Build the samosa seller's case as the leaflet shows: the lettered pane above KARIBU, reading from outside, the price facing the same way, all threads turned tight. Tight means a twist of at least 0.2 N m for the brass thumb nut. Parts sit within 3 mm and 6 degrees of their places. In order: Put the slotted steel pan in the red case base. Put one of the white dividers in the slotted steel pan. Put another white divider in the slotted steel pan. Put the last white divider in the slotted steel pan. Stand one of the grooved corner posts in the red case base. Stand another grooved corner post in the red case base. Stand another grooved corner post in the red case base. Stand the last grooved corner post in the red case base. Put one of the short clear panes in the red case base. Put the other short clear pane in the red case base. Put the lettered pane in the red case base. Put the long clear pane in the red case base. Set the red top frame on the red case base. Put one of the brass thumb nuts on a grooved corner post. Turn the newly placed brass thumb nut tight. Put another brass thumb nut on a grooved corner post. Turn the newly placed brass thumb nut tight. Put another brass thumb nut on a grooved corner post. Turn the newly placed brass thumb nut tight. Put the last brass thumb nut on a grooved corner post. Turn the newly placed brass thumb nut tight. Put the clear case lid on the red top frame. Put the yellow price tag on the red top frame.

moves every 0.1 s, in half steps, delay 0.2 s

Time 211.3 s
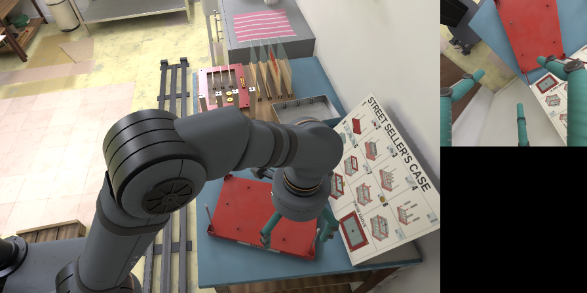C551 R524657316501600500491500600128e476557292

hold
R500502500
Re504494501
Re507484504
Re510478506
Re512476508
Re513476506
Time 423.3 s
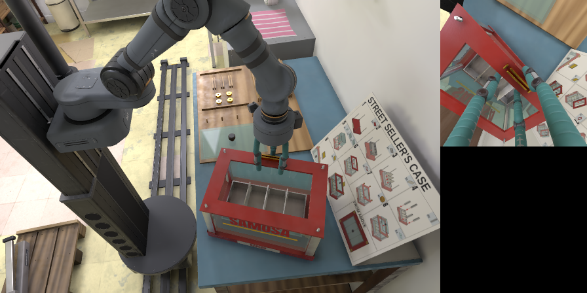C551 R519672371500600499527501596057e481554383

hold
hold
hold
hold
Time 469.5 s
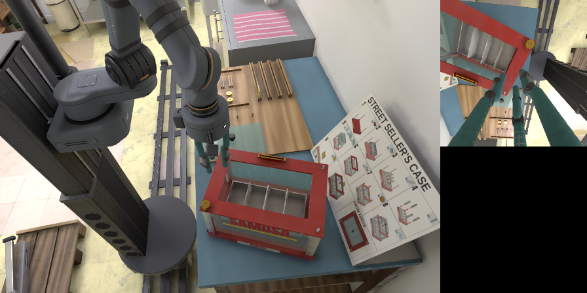C551 R482650361500600500441500419036e449536390

R532528607501462498500
R529528604501464498500
R526530604501462498500
R525530606501462498500
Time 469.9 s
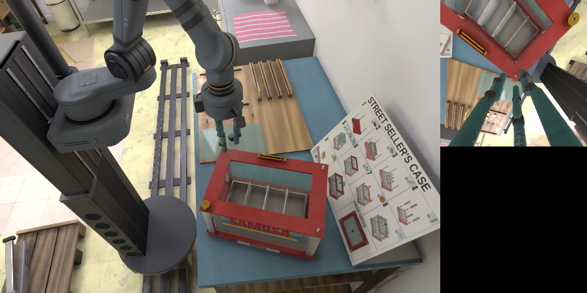C551 R490657387499600500470500405036e457539404

R521530608501462498500
R515530608501462498500
R513530608501462498500
R509530606501460498500
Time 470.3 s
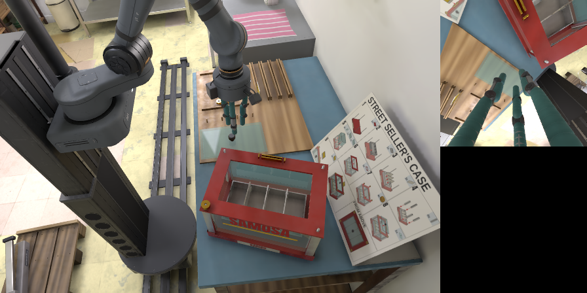C551 R495663407499600500494500400036e461542414

R505532607501460498500
R503532608501462498500
R498530609501462498500
R494530608501460498500
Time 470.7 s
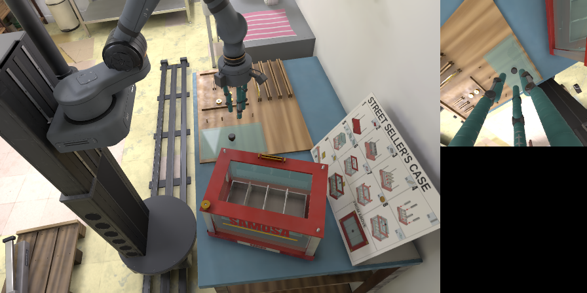C551 R497670430500600500523500403036e466547429

R491532608503460500500
R490532607503460500500
R485530606501460498500
R483530606501460498500
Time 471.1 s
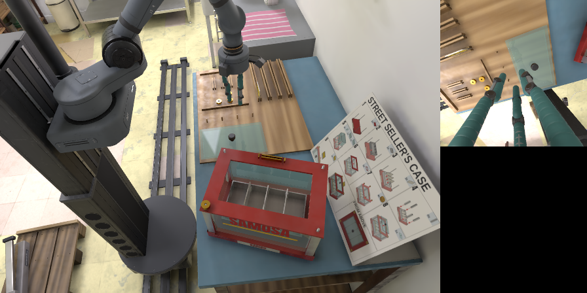C551 R496677454500600500551500414036e467553445

R478530605501462498500
R477532604503462500500
R479532601503462500500
R482532592500466500500
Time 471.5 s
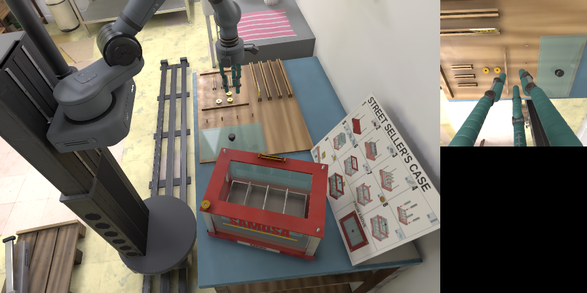C551 R492684477500600500574500432036e465560461

R484540574501474498500
R487550552503480500500
R495552527503490500500
R501546511501496498500
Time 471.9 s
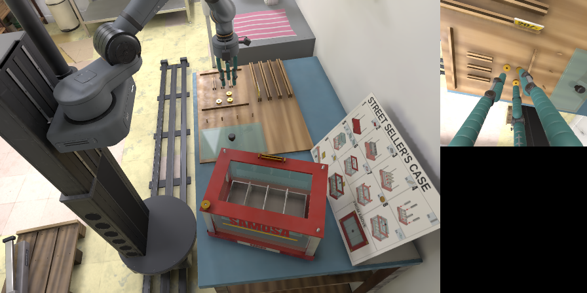C551 R487693498500600499589500454036e462573477

R500528503
hold
hold
hold
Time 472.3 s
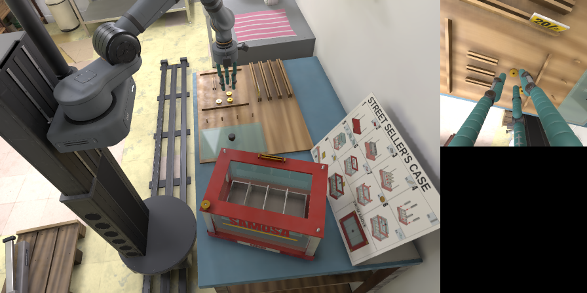C551 R487701501500600500591500458036e463578479

hold
hold
hold
R501518498
R503536500
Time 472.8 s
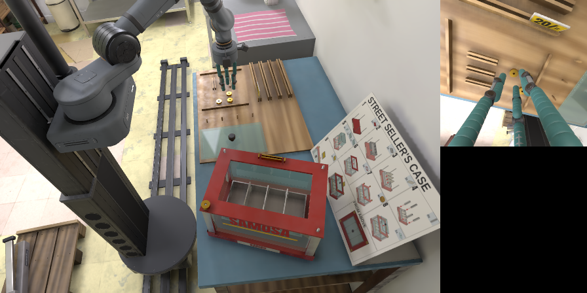C551 R487701501500600500591500458036e463578479

R503540500
R500532500
R500526500
R500524500
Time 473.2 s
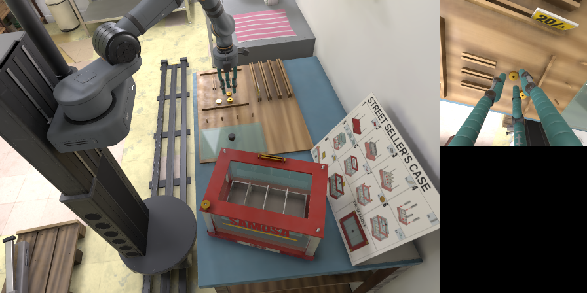C551 R487708501500600500590500457036e465584480

R500514500
R500506500
R500500500
R500500500500500500463
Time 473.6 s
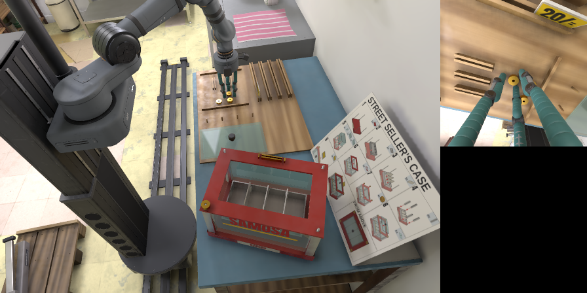C551 R487712501500600500590500457036e465587481

hold
hold
hold
hold
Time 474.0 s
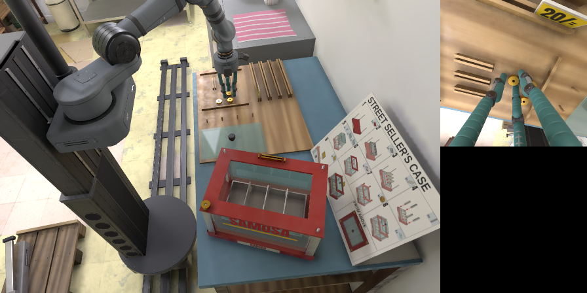C551 R487712501500600500590500457026e465587481

hold
hold
hold
hold
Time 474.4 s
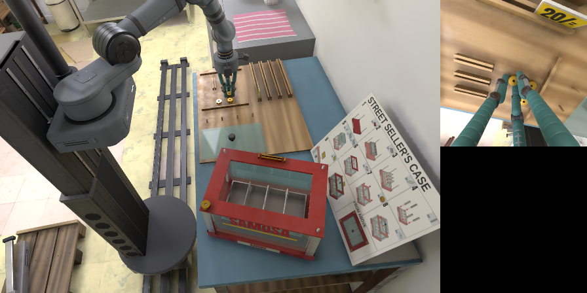C551 R487712501500600500590500457022e465587481

hold
R500472500
R501448498
R502438494500498500500
R505444485500494500500
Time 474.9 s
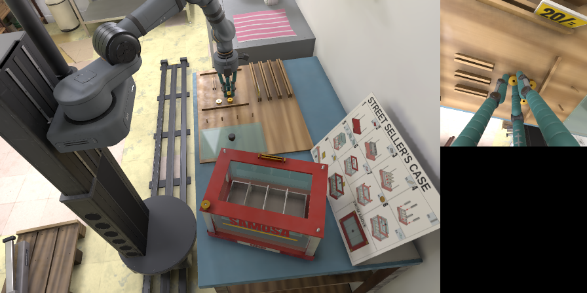C551 R487710501500600500590500457022e465585480

R512458465500486503500
R520470446500478503500
R530472423499470502500
R534470405500464500500
